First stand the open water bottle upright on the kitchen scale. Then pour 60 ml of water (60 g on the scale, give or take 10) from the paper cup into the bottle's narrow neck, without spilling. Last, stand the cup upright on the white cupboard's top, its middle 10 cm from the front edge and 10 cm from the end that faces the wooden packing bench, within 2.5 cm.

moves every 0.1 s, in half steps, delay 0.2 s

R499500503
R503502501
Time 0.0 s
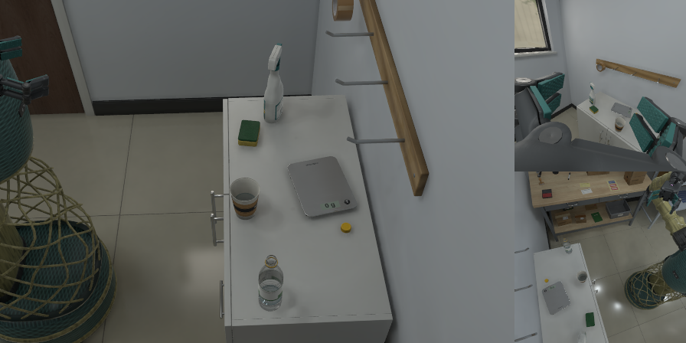C549 R380697500575518564560521423112e295769385

R509508496498502501500
R520518491497504502500
R533528488497506502500
R546538483496510505500
R558550475495512506500
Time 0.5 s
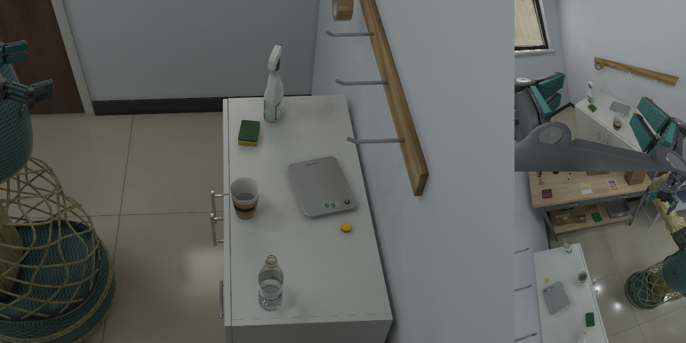C549 R384700498576520562558521421112e295770386

R567560471495514506500
R574568469493516507500
R575572468493516507500
R575576468493516507500
R574576467493516507500
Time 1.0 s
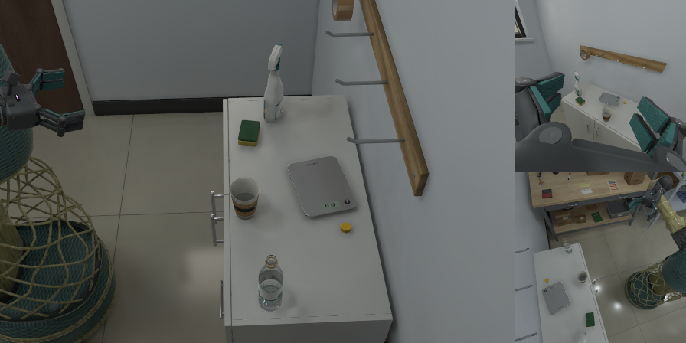C549 R405719489582528549545519413112e293772386

R572578468493516507500
R571580469493514507500
R571580469493514507500
R569582470492516506500
R567584471492516506500
